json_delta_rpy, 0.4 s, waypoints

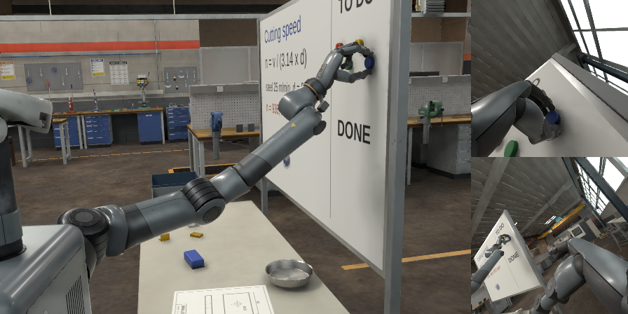R 498 -107 1174, -1 99 -11, 91 6 42, 96, tips 17 -13 122, 29 106 124, 6 107 125, -18 107 121. L 760 535 1552, 99 17 3, 3 2 -100, 27, tips 17 -22 124, 25 -66 125, 6 -66 124, -13 -40 67. Camera 384 -587 1523, 2 98 -18, 100 -3 -4

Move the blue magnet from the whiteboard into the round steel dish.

{"right": {"position": {"x": 0.3, "y": 0.1, "z": -0.1}}, "left": {"position": {"x": 0.6, "y": 0.3, "z": 0.1}, "rotation": {"roll": 0.0, "pitch": -0.1, "yaw": 0.0}, "grip": 0.09, "thumb": {"thumb_x": 2.9, "thumb_y": -30.7, "thumb_z": -10.0}, "index": {"index_x": -1.1, "index_y": 14.6, "index_z": -4.9}, "middle": {"middle_x": 0.0, "middle_y": 13.2, "middle_z": -5.8}, "ring": {"ring_x": 0.0, "ring_y": 0.0, "ring_z": -2.5}}}
